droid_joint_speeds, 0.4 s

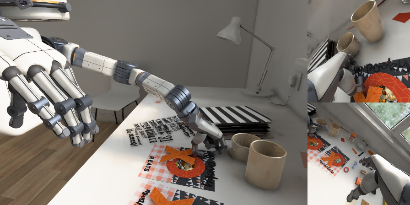R joints 92 75 -59 124 -98 92 -133, 400 -250 1020, 0 1 -100, 100 0 0, 96, tips 15 -12 123, 21 106 124, 4 106 125, -13 107 122, -28 104 102. L joints 71 12 -80 50 40 -66 67, 625 103 754, -4 -1 -100, -94 -35 4, 16, tips 17 -26 106, 18 -69 108, 6 -44 73, -10 -41 63, -22 -40 57. Torso joints 478. Camera 595 -440 1132, -24 91 -34, 97 25 -3

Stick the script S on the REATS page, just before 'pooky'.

[0.00, 0.00, 0.00, 0.00, 0.00, 0.00, 0.00, 0.00, 0.000, 0.000, 0.000, 0.000, 0.000, 0.000, 0.000, 0.000, 0.000, 0.000, 0.000, 0.000, 0.000, 0.000, 0.000, -0.02, -0.03, 0.02, -0.06, 0.04, 0.01, -0.05, 0.84, 0.000, 0.000, 0.000, 0.000, 0.000, 0.000, 0.000, 0.000, 0.000, 0.000, 0.003, 0.006, 0.002, 0.003, 0.005, 0.000]
